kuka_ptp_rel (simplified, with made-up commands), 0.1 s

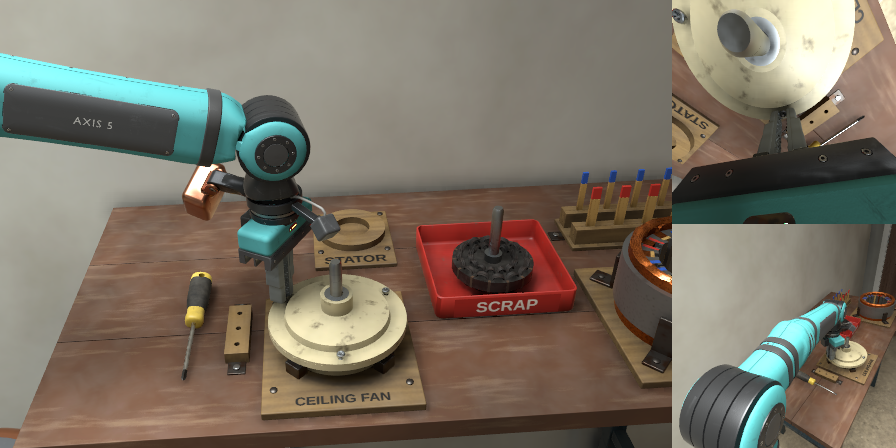R joints -31 -3 110 0 73 -140, 539 281 71, -1 -1 -100, -16 -99 1, 9. Camera 841 -394 639, -26 80 -53, 95 30 -3

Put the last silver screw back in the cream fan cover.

GRIP(24.4)
